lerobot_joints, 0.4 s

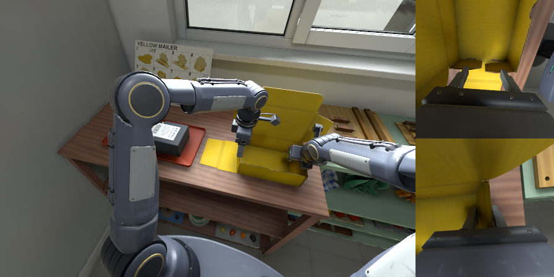R joints -16 28 -12 108 -37 23 30, 537 -180 27, 46 3 -89, 6 -100 0, 34. L joints -17 39 14 82 -28 72 -47, 492 38 82, 0 -1 -100, -100 -4 0, 74. Torso joints 384. Base. Head 18 48. Camera 47 25 596, 63 21 -74, 32 -95 0
{"right_j1.pos": -16.2, "right_j2.pos": 27.8, "right_j3.pos": -11.8, "right_j4.pos": 107.6, "right_j5.pos": -37.0, "right_j6.pos": 23.2, "right_j7.pos": 30.0, "right_grip.pos": 31, "left_j1.pos": -17.0, "left_j2.pos": 39.2, "left_j3.pos": 14.2, "left_j4.pos": 82.2, "left_j5.pos": -27.6, "left_j6.pos": 71.5, "left_j7.pos": -47.2, "left_grip.pos": 67, "t1.pos": 384.1, "forward.pos": 0.0, "left.pos": 0.0, "turn_left.pos": 0.0, "pan.pos": 18.5, "tilt.pos": 47.9}

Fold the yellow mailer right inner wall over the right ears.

{"right_j1.pos": -13.8, "right_j2.pos": 27.4, "right_j3.pos": -10.2, "right_j4.pos": 106.8, "right_j5.pos": -35.9, "right_j6.pos": 24.3, "right_j7.pos": 27.0, "right_grip.pos": 8, "left_j1.pos": -16.9, "left_j2.pos": 39.5, "left_j3.pos": 13.9, "left_j4.pos": 83.1, "left_j5.pos": -28.0, "left_j6.pos": 70.7, "left_j7.pos": -47.0, "left_grip.pos": 67, "t1.pos": 383.5, "forward.pos": 0.0, "left.pos": 0.1, "turn_left.pos": 0.0, "pan.pos": 18.3, "tilt.pos": 47.9}
